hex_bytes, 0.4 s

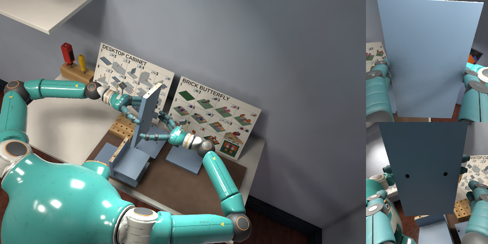R 2 942 659, -91 0 41, 39 34 86, 126, tips 0 -88 137, 12 86 139, -12 86 139. L -21 901 686, 92 -3 -39, -38 -33 -86, 126, tips 0 78 144, 12 -76 145, -12 -75 145. Base. Camera 1284, 11 80 58, 99 -13 0

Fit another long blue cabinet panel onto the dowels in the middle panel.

7FF8047538008008000008008258268007DB8258007D18247A28137E381271F82509D800800800800800800800800800800800800
